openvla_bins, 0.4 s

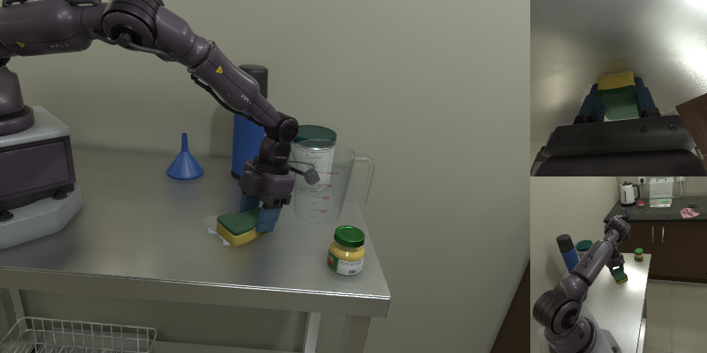R -16 81 783, -25 92 29, 61 38 -69, 46. Camera 1292, 7 -90 -43

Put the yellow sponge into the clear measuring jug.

111 129 123 128 128 128 119
